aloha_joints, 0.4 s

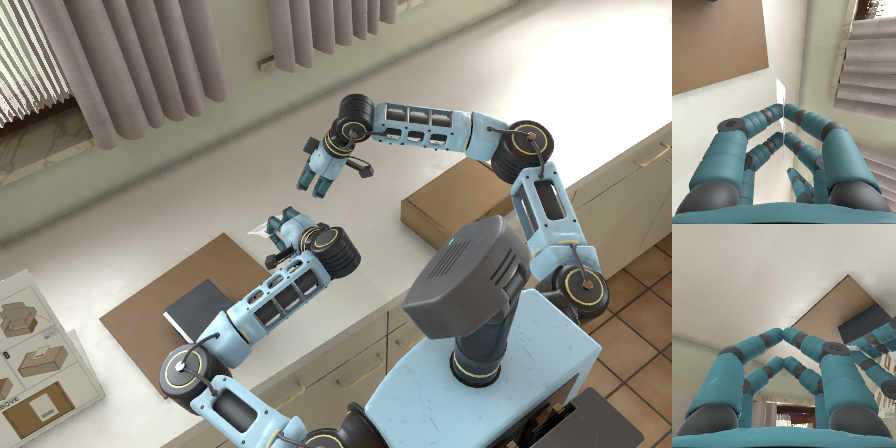R joints 108 32 -94 80 -79 69 96, 606 -76 205, 34 32 -88, -68 73 0, 0, tips 19 -7 130, 19 6 131, -19 6 130, -19 -7 130. L joints 78 23 -75 115 -157 99 79, 554 31 193, 86 4 -50, 50 2 87, 0, tips 18 5 130, 19 -6 130, -19 -5 131, -19 6 131. Torso joints 727. Base. Camera -182 355 1119, 55 -34 -76, -57 -82 -5
[1.370, 0.393, -1.313, 2.000, -2.741, 1.732, 1.385, 0.00, 0.018, 0.005, 0.130, 0.019, -0.006, 0.130, -0.019, -0.005, 0.131, -0.019, 0.006, 0.131, 1.884, 0.555, -1.648, 1.402, -1.377, 1.213, 1.683, 0.00, 0.019, -0.007, 0.130, 0.019, 0.006, 0.131, -0.019, 0.006, 0.130, -0.019, -0.007, 0.130, 0.727, 0.000, 0.000, 0.000]

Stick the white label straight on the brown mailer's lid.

[1.370, 0.392, -1.313, 2.000, -2.741, 1.733, 1.385, 0.00, 0.018, -0.005, 0.125, 0.019, 0.011, 0.121, -0.019, 0.014, 0.120, -0.019, -0.013, 0.121, 1.884, 0.556, -1.648, 1.403, -1.377, 1.212, 1.683, 0.00, 0.019, -0.005, 0.130, 0.019, 0.002, 0.129, -0.019, 0.003, 0.129, -0.019, -0.003, 0.129, 0.727, -0.026, -0.110, 0.000]
